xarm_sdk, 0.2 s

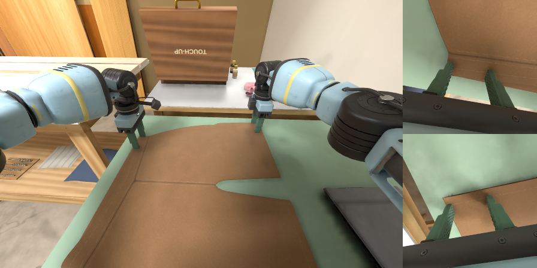R 715 -308 15, -1 0 -100, -98 19 1, 55. L 688 145 18, 0 0 -100, -98 19 0, 54. Base. Head -9 39. Camera 238 -13 385, 77 -12 -63, -15 -99 0
right.set_servo_cartesian([715.4, -308.4, 14.5, 179.3, 0.0, -101.1])
right.set_gripper_position(424)
left.set_servo_cartesian([688.4, 145.3, 18.2, -179.8, -0.2, -101.1])
left.set_gripper_position(417)
base.move(0.0, 0.0, 0.0)
head.move(-8.6, 39.0)

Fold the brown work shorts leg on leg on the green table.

right.set_servo_cartesian([715.4, -308.4, 10.1, 179.3, 0.0, -101.1])
left.set_servo_cartesian([688.4, 145.3, 14.1, -179.9, -0.2, -101.1])
base.move(-0.1, 0.0, 0.0)
head.move(-8.6, 39.1)
